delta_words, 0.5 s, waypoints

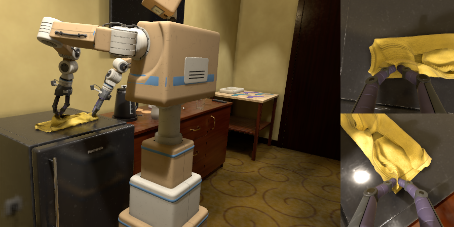R -409 344 1438, -44 88 -18, -36 0 93, 0, tips 0 -9 147, 0 6 148. L -524 307 1258, -26 96 12, 43 0 90, 0, tips 0 8 147, 0 -9 148. Base. Camera 1232, 1 22 98, 100 -5 0

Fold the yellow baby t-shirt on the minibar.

R right 8 up 3 near 4 tipaway 1 ccw 2 tipright 1t500532478i500456466 L right 39 up 16 near 17 tipnear 2 tipright 3t500482491i500526486 B500500500
